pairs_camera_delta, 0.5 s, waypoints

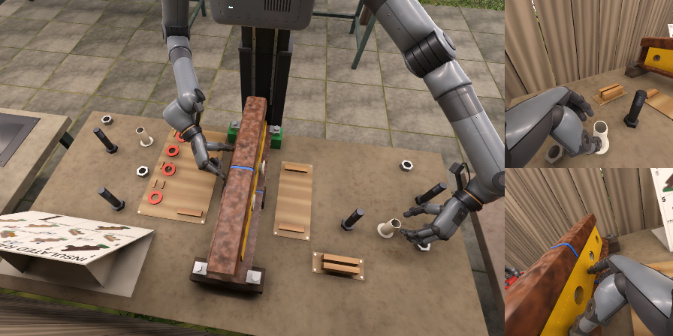R -71 -10 800, 86 34 38, -18 90 -41, 67, tips 17 -10 123, 29 103 125, 6 44 75, -13 40 67. L 443 159 727, -52 26 81, 35 -80 48, 40, tips 17 -18 123, 26 -74 125, 6 -75 125, -13 -40 66. Base. Camera 795, 0 -51 -86

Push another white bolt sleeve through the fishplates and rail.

R: position x=+10 y=+0 z=-2 rotation rx=-0.2 ry=-0.8 rz=-2.0 grip=-1 thumb thumb_x=-1 thumb_y=+0 thumb_z=+0 index index_x=+0 index_y=-2 index_z=+1 middle middle_x=+0 middle_y=+0 middle_z=-1 ring ring_x=+0 ring_y=-1 ring_z=+0 | L: position x=-20 y=+11 z=+29 rotation rx=+0.0 ry=-0.6 rz=-0.5 grip=-16 thumb thumb_x=+0 thumb_y=-7 thumb_z=+0 index index_x=-1 index_y=+12 index_z=+0 middle middle_x=+0 middle_y=+9 middle_z=+0 ring ring_x=+0 ring_y=+0 ring_z=+0 | base forward=+0 left=+0 turn_left=+0.0
